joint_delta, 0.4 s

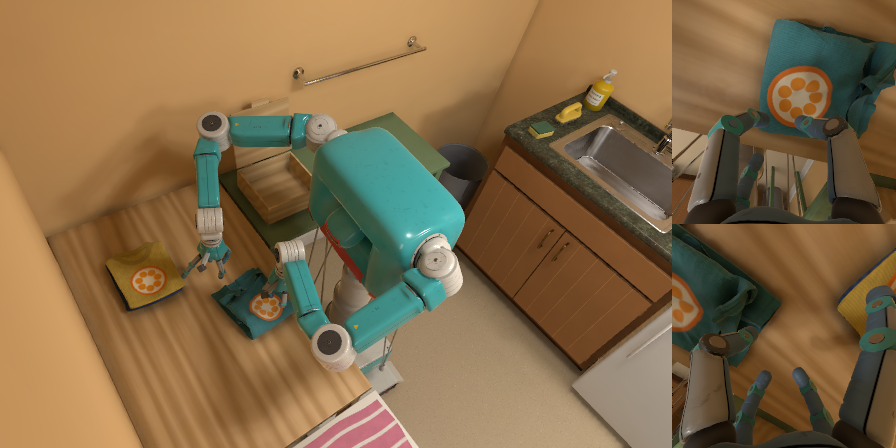R joints 72 51 -81 105 -99 77 -24, 432 -200 106, -1 -1 -100, 5 -100 1, 54, tips 0 -45 123, 95 0 109, 0 23 123, -30 0 123. L joints 69 16 -77 109 -115 90 82, 301 -17 99, 5 -5 -100, 93 -37 6, 55, tips 0 25 124, 30 0 123, 0 -44 124, -97 0 107. Torso joints 479. Base. Camera 741 643 1374, -44 -49 -76, -83 54 14

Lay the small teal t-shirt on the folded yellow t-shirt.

R495507502517493492508501t500500500i502500498m500500500r500500500 L479522511514513527586499t500500500i500500500m500501500r500500500 B500500500
